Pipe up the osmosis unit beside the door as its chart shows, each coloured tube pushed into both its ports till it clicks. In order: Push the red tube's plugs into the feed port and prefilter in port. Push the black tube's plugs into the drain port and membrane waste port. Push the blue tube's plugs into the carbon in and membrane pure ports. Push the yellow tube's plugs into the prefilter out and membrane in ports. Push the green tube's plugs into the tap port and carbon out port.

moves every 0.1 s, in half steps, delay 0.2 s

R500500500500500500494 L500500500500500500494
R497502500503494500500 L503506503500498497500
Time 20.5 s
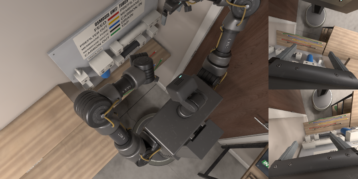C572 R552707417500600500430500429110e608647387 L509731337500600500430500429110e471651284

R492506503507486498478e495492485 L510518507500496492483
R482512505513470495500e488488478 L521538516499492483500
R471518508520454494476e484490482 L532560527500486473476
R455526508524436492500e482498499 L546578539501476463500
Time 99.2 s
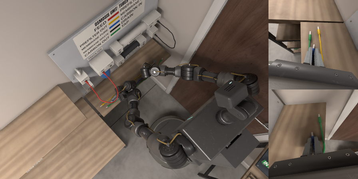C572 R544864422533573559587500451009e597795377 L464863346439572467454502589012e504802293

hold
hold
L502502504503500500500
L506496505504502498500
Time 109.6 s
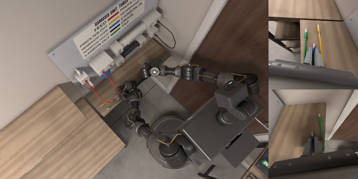C572 R544864422533573559587501451009e597796377 L465864347439573469454500589009e506803293

R496460505500496500500 L496460505500504500500
R495440504500494500500 L497442508502506501500
R493424502500490500500 L505430516504508501500
R492416501499484502500 L512430527508512503500
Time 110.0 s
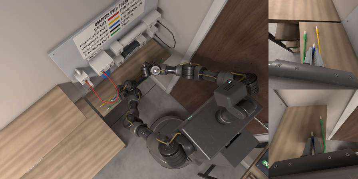C572 R544859423532574560588501452009e599796379 L464859347438573470456500590009e503802292

R491416498496478502500 L523440542512518504500
R492422497495472504500 L534454555519520504500
R490428493495468504500 L547466567524524505500
R491434488494466505500 L552474574526526505500
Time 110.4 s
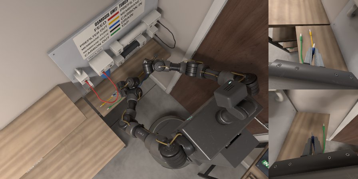C572 R542843422523575562593501464009e605797384 L468846354434573481465493594009e495797291

R490436487492464504500 L555480576528526503500
R490436490493466502500 L555480576529526502500
R491438496494468501500 L557480575529528502500
R494440501498468499500 L558482573526528502500
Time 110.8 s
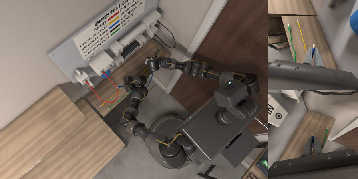C572 R540829420506579562599503487009e612800384 L478841368431572506482475595009e495795293

R500442510500470497500 L559482571525528504500e522504517
R504446518504472495500 L562482571525530504500e525508516
R506446522505474494500 L563482569525530504500
R508448523506474495500 L563482569524530501500
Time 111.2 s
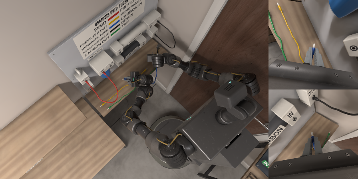C572 R539817421493580560600502509009e613802382 L490837383434568532501458591009e499796296

R506446525506476495500 L561482568523532500500
R506448525506476495500 L563484567524532498500
R508446526506474495500 L563480569524532498500
R508446529508474496500 L563478569522532494500
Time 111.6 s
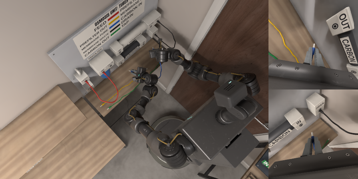C572 R541807426485578561596497526009e613803382 L502834397443560556520444580009e504798298

R509442532509472494500 L563472572520534493500
R509440534509472494500 L562470574519534492500
R509440534508470493500 L561466575516534489500
R508440536508470493500 L561466573514534488500
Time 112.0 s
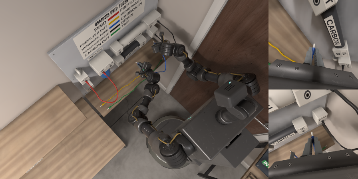C572 R543795432476575562589492544009e610802381 L515829412460552575534432565009e510802298

R505444536506472495500 L557466570512532487500
R504448535508474496500 L550468570511530488500
R497458535507480498500 L535474563508524489500
R491468533505484496500 L519480554506518492500
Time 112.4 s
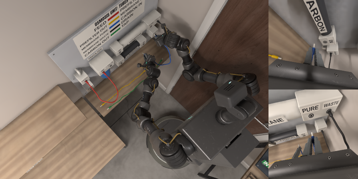C572 R544784439467573559578486561009e603799378 L527822426482546587541423550009e515801303

R488480529 L501490538504512495500
R486490522501496498500 L491496526
R486496515502498501500 L488498516
R491498508 L492498511
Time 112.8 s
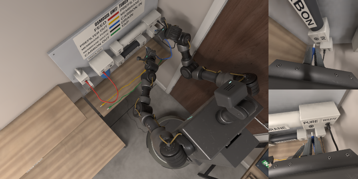C572 R542778446463573558572483567009e599794380 L530819436494543590542420542009e518796310

L495498504
hold
R498500499 L498500499
hold
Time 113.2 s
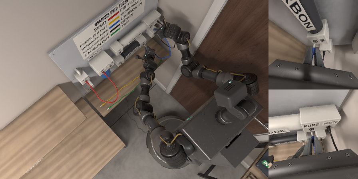C572 R541778448462572558571483568009e599793383 L529818438494543590542420542009e518794312

hold
hold
hold
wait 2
L500498497
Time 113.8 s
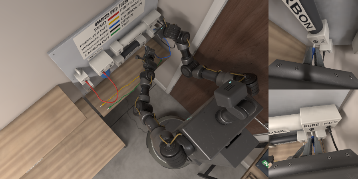C572 R541778447462572558572483568009e599793383 L529819438494543590542420542009e518794312

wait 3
L500498500
L499498502501502498500
L496496505
L495496506
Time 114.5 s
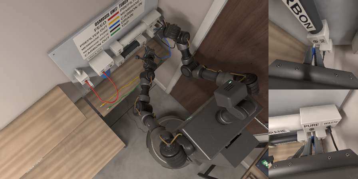C572 R540778447462572558572483568009e599793383 L529818438494543590542420542009e517794312

L494498508
L494500508
L491500508
L491498508
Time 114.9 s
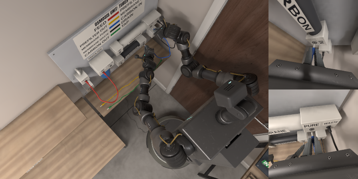C572 R540778447462572558572483568009e599793383 L528818439495543590542419541009e517793313

L492498507
L492498507
hold
hold
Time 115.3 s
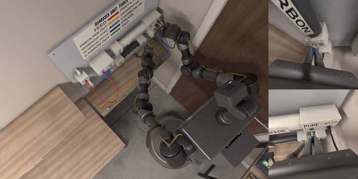C572 R541778447462572558572483568009e599793383 L526818441496543590542419541009e517792314

hold
L494500505
L486500509
L478502513502498501500
L471502516502494501500
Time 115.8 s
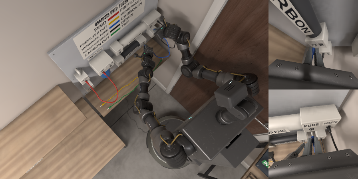C572 R541778447462572558572483568009e599793383 L526818441496543590542419541009e517791315

L471502516
L466502515502492501500
L464504518
L464504518
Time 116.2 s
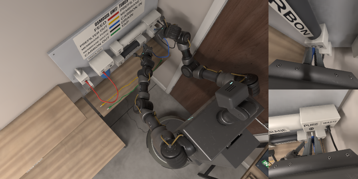C572 R541777447462572558572483568009e599793383 L525818442496543590543419541009e518790316

L465504517502490501500
L465504517
L464504515
L464504515
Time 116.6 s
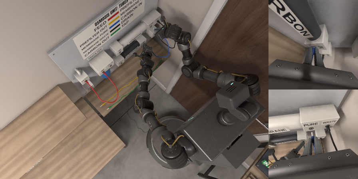C572 R542777447462572558572483568009e599793383 L525818443496543590543419541009e518789317

L464504515
hold
hold
L473504510502494501500
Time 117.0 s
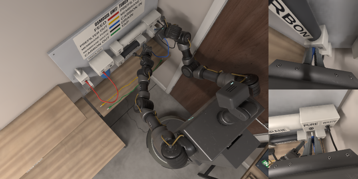C572 R542777447462572558572483568009e599793383 L524818443496543590542419541009e518789317

R488506509498500499500 L484502505502496501500
R487504510 L490502503
R490502507 L496502499500498500513
R494502505 L498500499500500500500
R495500506 L502500497
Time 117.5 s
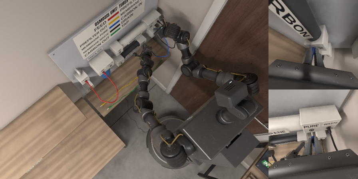C572 R540778448462572558572483568009e599792383 L524818443496543590542419540009e517789316

R496500509 L508500499
R496500509
R494500508
R493498510
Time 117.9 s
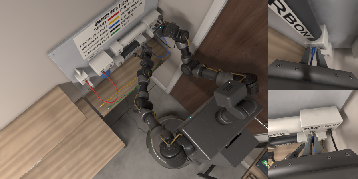C572 R539778450462572558571483568009e599792385 L525818443496543590542419541022e517790316

R491500508
R492500507
R494500505 L497500500
R494500505
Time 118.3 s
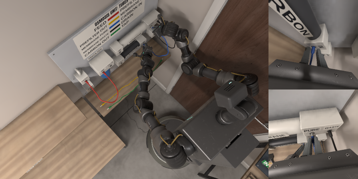C572 R538778451462573558571483568009e600790386 L525818443496543590542419540022e518790316

hold
hold
L499502502
hold
hold
L498504503
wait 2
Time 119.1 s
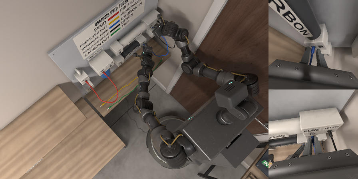C572 R538778451463573557572483568009e600790387 L525818442496543590543419540022e518790316

L496502502
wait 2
R491502508
R485502514
R484502515502498501500
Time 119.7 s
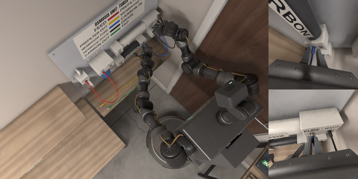C572 R538778451463573557572483568009e599790387 L525818443496543590543419540022e518790316

R486502515503498502500
R484504515
R481504518
R480504520
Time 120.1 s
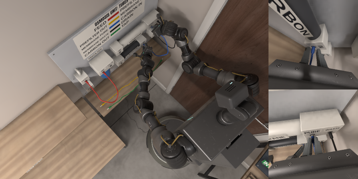C572 R537778452462573557571483568009e600789388 L525818442496543590543419540022e518790316

hold
hold
hold
R485504516
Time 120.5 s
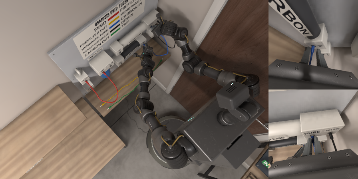C572 R536778452463573558571483568009e600788389 L526817442496542590543419540022e518790316

R484504515
R482504517502498504500
hold
hold
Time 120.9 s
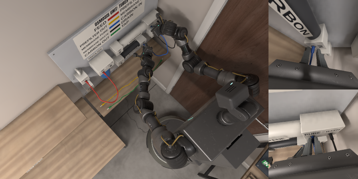C572 R536778453463573558571483568009e600788389 L525818442496543590543419540022e518790316

R490504510
R495504504502500501500
R500502500
R502502497500500500513
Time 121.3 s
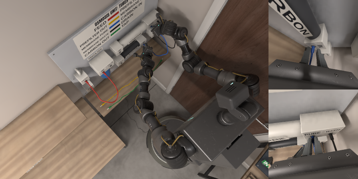C572 R536778453462573557571483568009e600788389 L525818442496543590543419540022e518790316

R504502495
hold
L503498500
R503498500500500500504 L503498500500500500504
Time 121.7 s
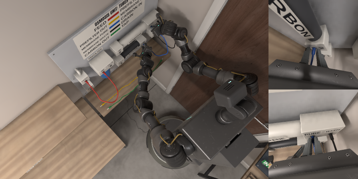C572 R536778453462573558571483568015e600789388 L524819443496543590542419541022e518790316

R502494497 L502496494
R502488494 L501494486
R501478486 L497490470
R501472478500502500500 L495486456499498502500
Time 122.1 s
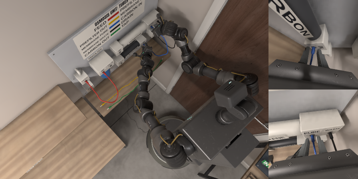C572 R537778452462573558571483568026e600789388 L525818443496543590542419541026e518790316

R498474469499504502500 L487492440496494502500
R490484460498508503500 L479502434492490504500
R479506452496512505500 L464522431485484506500
R469524444496516505500 L453536430481478508497
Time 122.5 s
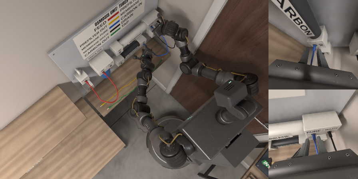C572 R537773448463573558572484567026e596788385 L524816435494544590542420542026e513795309

R463540443495518506500 L444550431477474508500
R461546439494518508503 L438556429475472506500
R459548437494518508500 L437558428475472506500
R459548437495520506500 L438556429476472505500
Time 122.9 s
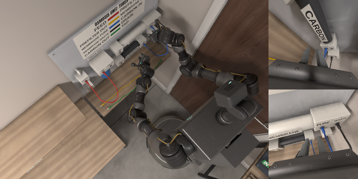C572 R531777438466573560579488560026e597791383 L515822421480554582539428557023e508799300

R465552444495520506500 L434554428476472505500
R473558450494520505500 L433552425475472504500
R484566461493520502500 L432546424476470502500
R494572468493522500500 L432542424479468502500
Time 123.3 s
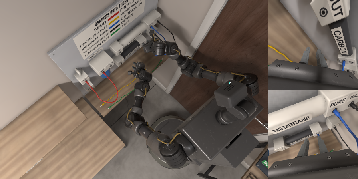C572 R524787426471573562587494549029e599792383 L502834406463565566529440575023e504801294

R504576475494522498500 L432540424480468503500
R508580476494522498500 L431538421480468500500
R510582477494524498500 L431536421480470500500
R508582479494524498500 L431534419480470500500
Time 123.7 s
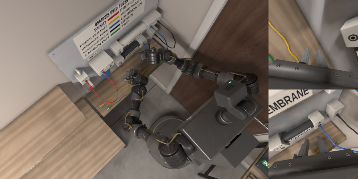C572 R522801419480575563594496535029e600794383 L488843391450573547512453587023e501802289

R508584476496524499500 L431532419479470502500
R508588473497524500500 L434528418476472502500
R507594470500524503500 L433522415474474505500
R507598470505524504500 L436518415472478507500
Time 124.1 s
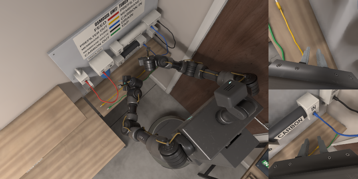C572 R523818414491578562598496519029e602795382 L475850375443578525493465593023e498803284

R507602468506526505500 L436514412470478507500
R505598466506524505500 L439512415470478507500
R504588468505522504500 L446508422472480507500
R503574472505518504500 L455508434476484505500
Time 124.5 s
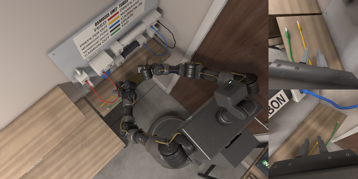C572 R525837408501576565600498501029e601796380 L462854358437578500479483596023e495802280

R503552480503514502500 L469504454483488502500
R502534487502508501500 L479502472489492502500
R502516494 L490500487
R501504498500500500500 L498500496497498500500
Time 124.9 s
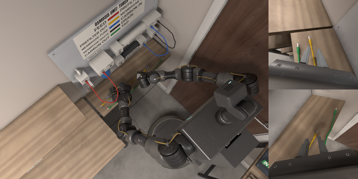C572 R525853403508573567599500488029e596796375 L452856344436574480468497595023e493801279

hold
hold
hold
R500500500
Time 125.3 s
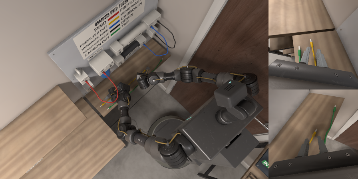C572 R526855402509573568599500487029e595796374 L451856343436573477466500594023e492801279

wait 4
L501498498
hold
L501498498
hold
hold
R503506510 L497506498
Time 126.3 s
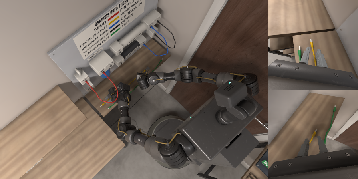C572 R526855402509573568599500487029e595796374 L451855342436573477466500594023e492801279

R504516518 L492512497
R506526529 L485522496
R507534535 L481530496
R506536532 L479534494
R505532524 L482530494
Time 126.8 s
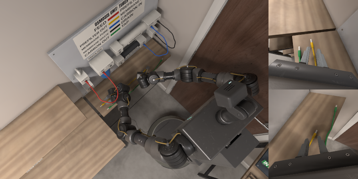C572 R526858405509573568599500487029e595796374 L449858342436573477466500594023e492801279

R502522514 L486522495
R503514510 L492514497
L497506498
R502506504
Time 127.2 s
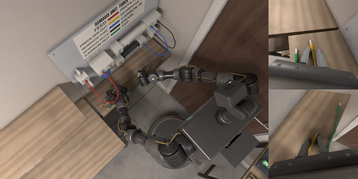C572 R527864411509573568599500487029e594795374 L446864341436573477466500594023e493801280

L500504500499500502500
R502506504500500500471
hold
hold
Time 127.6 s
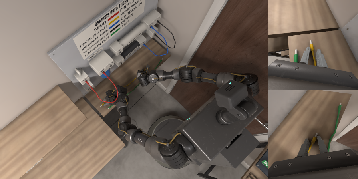C572 R527864411509573568599500487029e594795374 L445864340436573477466500594023e493801280

hold
hold
hold
hold
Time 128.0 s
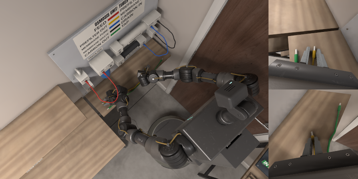C572 R528864411509573568599500487009e594795374 L445864340435572477466500594023e493801280

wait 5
L508504509
L516504515
L515504516
L510504510
hold
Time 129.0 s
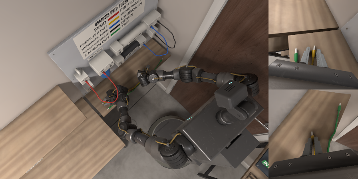C572 R528864411509573568599500486009e594795374 L446864341435572476466500594023e493801281

hold
L503504502501500498477
hold
hold
hold
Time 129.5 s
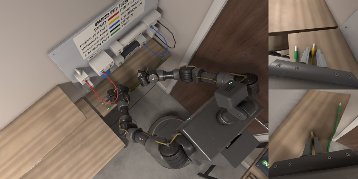C572 R527864411509573568599500487009e594795374 L447864342435572477466500594023e494801282

hold
R499508502498500499500
hold
hold
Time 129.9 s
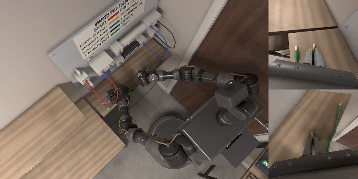C572 R527864411509573568599500487009e594795374 L448864342435572477466500594009e494801282

hold
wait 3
R498498503 L498494503
R496484505 L496480505501502498500
R495460506 L495458506500504500500
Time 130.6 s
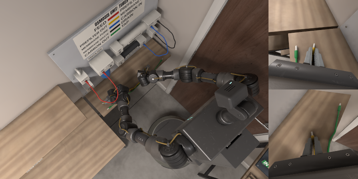C572 R527864411509573568599500486009e594795374 L448864342435572477466500594009e494801282

R494438505500500503500 L498440506500506500500
R485422504501496506500 L511426508499512502500
R475416504498492509500 L523422512500518503500
R465422504496486515500 L541430518501524506500
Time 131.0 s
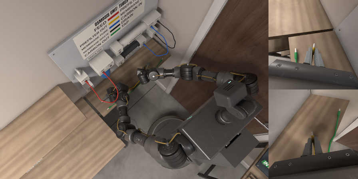C572 R526856412508573567599501487009e596794377 L447855344435573479469499595009e492800280

R456432499496482522500 L559442521500528507500e480490480
R448440496494478528500 L576452522501534508500
R442446494492478531500 L583458522501536508500
R443446493492476531500 L583458522504538508500
